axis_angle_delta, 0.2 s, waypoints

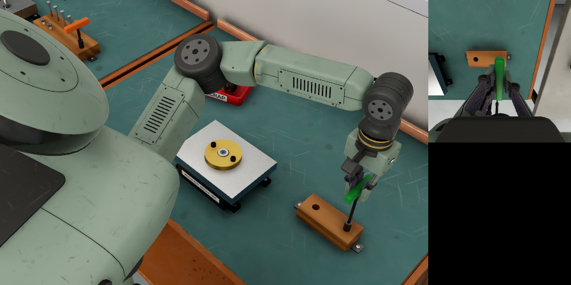R 571 -358 172, -1 0 -100, -26 -97 0, 14. Base. Camera -151 -450 1006, 60 36 -72, 51 -86 -1

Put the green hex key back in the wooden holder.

position: 0.0 0.1 -0.3; rotation: 0.05 -0.02 1.00 0.4; gripper: 0.0
base: 0.0 0.0 0.0
